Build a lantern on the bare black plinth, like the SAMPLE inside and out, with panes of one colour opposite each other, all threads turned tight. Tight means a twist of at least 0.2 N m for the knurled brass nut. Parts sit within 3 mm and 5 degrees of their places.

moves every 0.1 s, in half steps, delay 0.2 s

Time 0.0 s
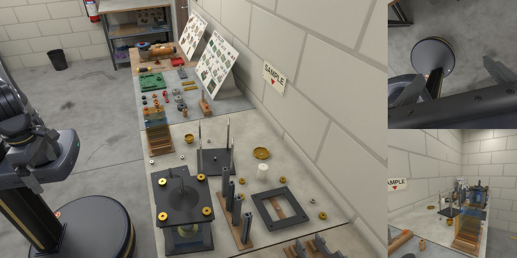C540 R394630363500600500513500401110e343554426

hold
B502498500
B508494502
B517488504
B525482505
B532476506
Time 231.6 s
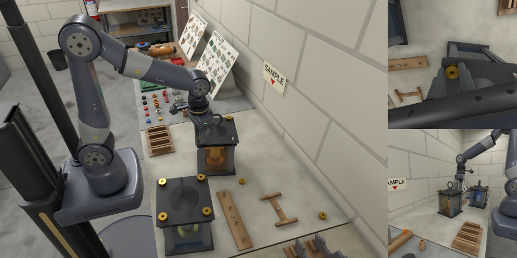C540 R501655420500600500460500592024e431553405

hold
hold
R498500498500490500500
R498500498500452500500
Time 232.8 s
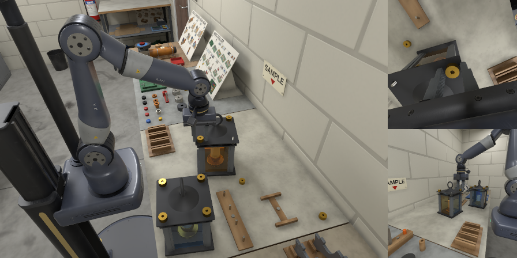C540 R501655420500600500401500488031e431553405

R500500500500388500500
R500498500500392500500
R500498498500392500500
R498500498500388500500
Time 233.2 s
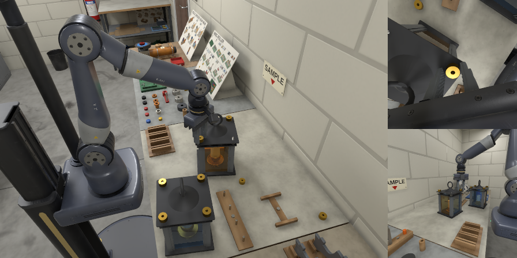C540 R501655420500600500442500418031e431553406

R498500500500390500500
R500500500500392500500
R500500498500390500500
R500500498500388500500
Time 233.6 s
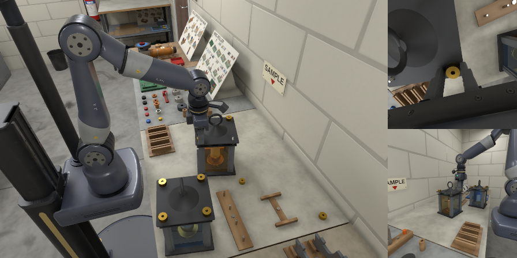C540 R501655420500600500521500402031e431553405

R498498500500390500500
R498498500500390500500
R500500498500390500500
R500500498500392500500
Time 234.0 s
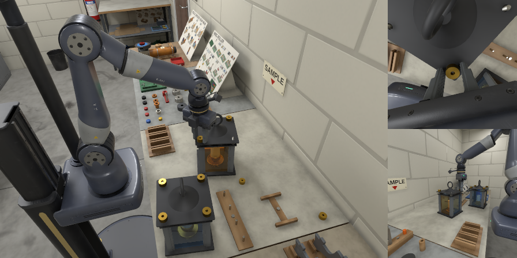C540 R501655420500600500587500451031e431553405

R500500500500390500500
R500498500500390500500
R500498498500390500500
R498500498500392500500
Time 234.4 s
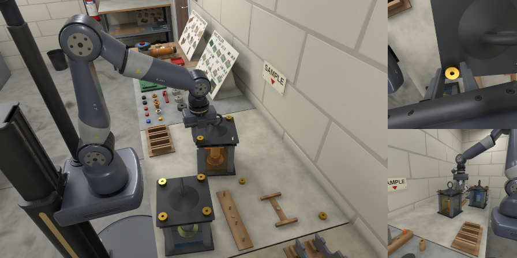C540 R501655420500600500595500531031e431553406

R498500498500388498500
R500500500502390498500
R500498500500398500500
R500500498500436500500
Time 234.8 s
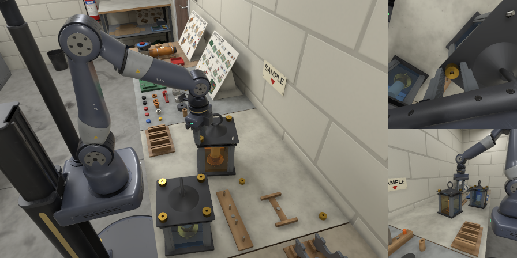C540 R501655420500600500541500591031e431553405

R498500498500476500500
hold
R500498500
R500498500500500500469
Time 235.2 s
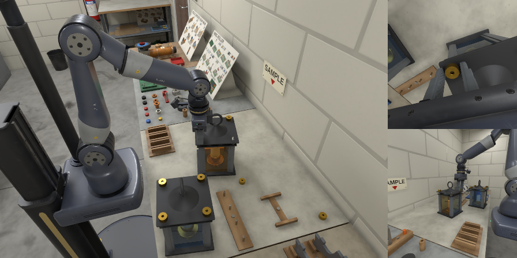C540 R501655420500600500503500600031e431553405

hold
hold
hold
R500500500500508500500
R500500500500546500500
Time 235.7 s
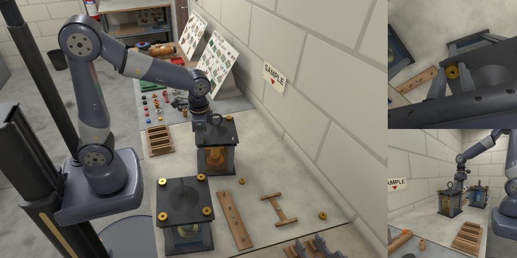C540 R501655420500600499503501600024e431553405

R500500500500588500500
R500500500500608500500
R500500500500612500500
R500500500500612500500
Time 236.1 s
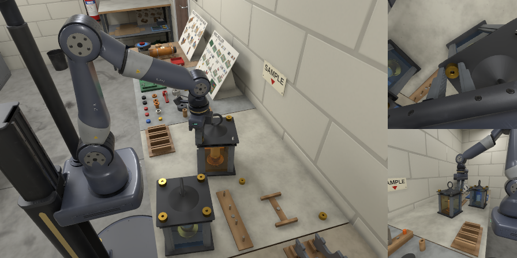C540 R501655420500600499535501593024e431553405

R500500502500614500500
R500500502500610500500
R500500502500610500500
R500500502502610500500
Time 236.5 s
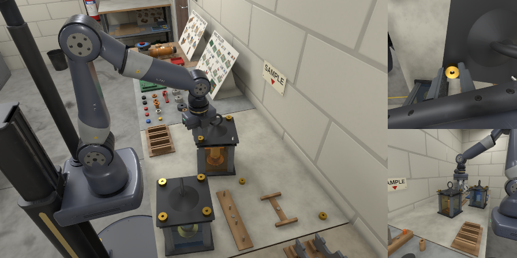C540 R501655420500600499593500536024e431553405

R500500502502610500500
R500500502500612500500
R500500502500612500500
R500500500500608500500
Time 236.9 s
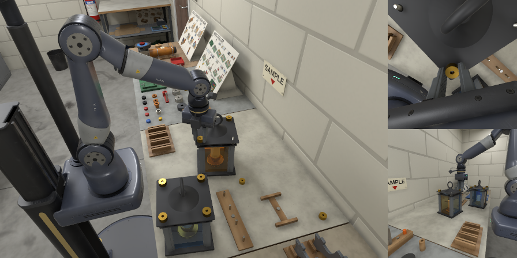C540 R501655420500600500590500456024e431553405

R500500500500610500500
R500500500500610500500
R500500500500610500500
R500500500500610500500
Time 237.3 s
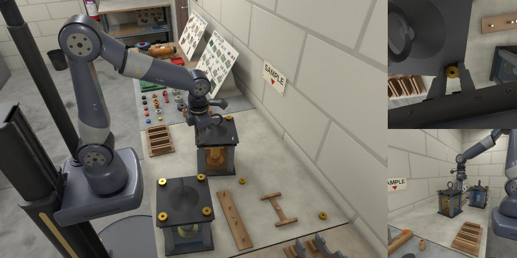C540 R501655420500600500526500403024e431553405

R500500500500610500500
R500500500500610500500
R500500500500612500500
R500500500500608500500
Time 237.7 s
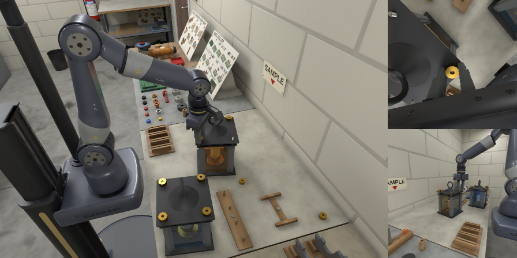C540 R501655420500600500447500415024e431553405

R500500500500608500500
R500500500500610500500
R500500500500612500500
R500500500500612500500
